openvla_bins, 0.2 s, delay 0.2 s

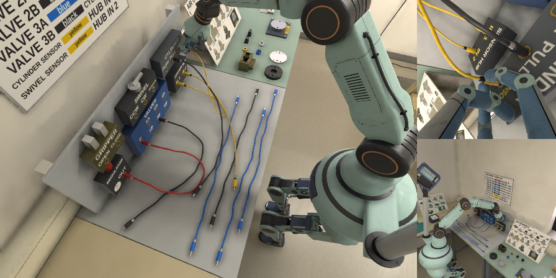R -80 -340 884, -40 34 85, -85 -48 -20, 17, tips 0 28 101, 11 -1 142, -11 1 142. Base. Camera 787, 1 -51 -86

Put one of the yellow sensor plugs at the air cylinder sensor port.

128 128 128 128 128 128 49 128 128 127 151 132 136 105 133 136 128 128 128
